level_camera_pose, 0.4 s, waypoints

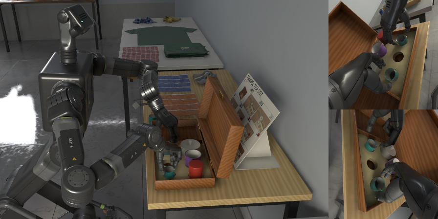R 11 806 1096, 11 99 -9, 59 0 81, 54, tips 15 12 124, 23 81 125, 7 81 125, -10 40 66, -22 39 60. L 0 784 1263, 0 100 0, -75 0 66, 54, tips 15 -12 125, 23 -81 125, 7 -81 125, -10 -40 66, -21 -39 60. Base. Camera 870, 0 45 89, 100 1 0
R503701524511599491559500581054t500500500i500500500m500500500r500500500l500500500 L500696566500600500425500566054t500500500i500500500m500500500r500500500l500500500 B500500500

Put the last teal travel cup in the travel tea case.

R503693523511599491559500581054m500501500 L497692586500600500416500555057t500502500i500498500m500499500l501499499
